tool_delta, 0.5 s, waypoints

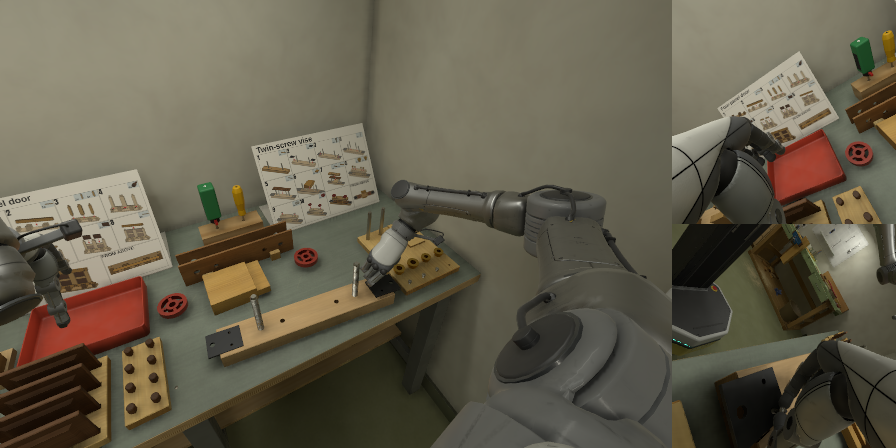R 101 669 602, -33 94 13, -57 -8 -82, 0, tips 18 39 122, 19 62 124, 7 48 74, -11 45 66. L -443 416 346, 0 100 0, 63 0 -78, 104, tips 9 10 133, 25 -112 135, 7 -113 135, -11 -113 131. Base. Head -39 38. Camera 1521, 0 62 78, 100 0 0

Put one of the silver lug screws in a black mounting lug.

R442527353501498505500t501504499i501496498m500500500r500500500 L500500500500500500500 B500500500 E500500
